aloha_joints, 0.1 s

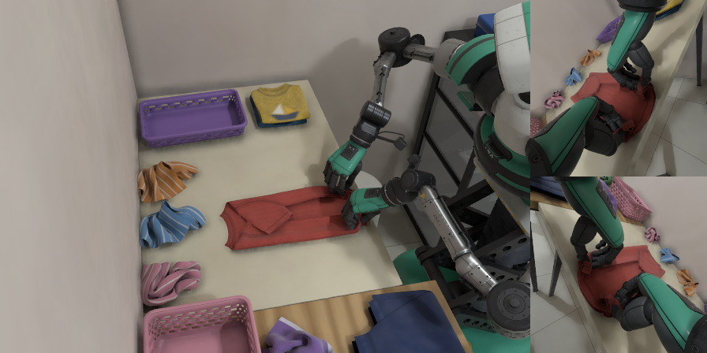R joints 71 67 -72 134 49 -59 40, 448 -130 777, 0 -1 -100, 86 52 -1, 2, tips 17 44 121, 21 59 124, 4 61 124, -12 60 122, -28 62 110. L joints 71 37 -76 127 34 -75 53, 441 -17 776, 3 -2 -100, -85 53 -3, 2, tips 17 -42 120, 21 -58 123, 4 -60 123, -12 -60 122, -28 -62 110. Torso joints 150. Base. Camera 852 790 1772, -14 -71 -69, -98 19 0
[1.243, 0.650, -1.324, 2.208, 0.598, -1.316, 0.927, 0.02, 0.017, -0.042, 0.120, 0.021, -0.058, 0.123, 0.004, -0.060, 0.123, -0.012, -0.060, 0.122, -0.028, -0.062, 0.110, 1.238, 1.175, -1.259, 2.337, 0.855, -1.038, 0.699, 0.02, 0.017, 0.044, 0.121, 0.021, 0.059, 0.124, 0.004, 0.061, 0.124, -0.012, 0.060, 0.122, -0.028, 0.062, 0.110, 0.150, 0.000, 0.000, 0.000]

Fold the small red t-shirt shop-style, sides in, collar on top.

[1.245, 0.641, -1.324, 2.193, 0.600, -1.312, 0.921, 0.00, 0.017, -0.049, 0.118, 0.021, -0.052, 0.122, 0.004, -0.058, 0.123, -0.012, -0.057, 0.122, -0.028, -0.060, 0.110, 1.238, 1.162, -1.261, 2.324, 0.853, -1.039, 0.696, 0.00, 0.017, 0.052, 0.118, 0.021, 0.053, 0.122, 0.004, 0.058, 0.123, -0.012, 0.058, 0.122, -0.028, 0.060, 0.110, 0.150, 0.000, 0.000, 0.000]
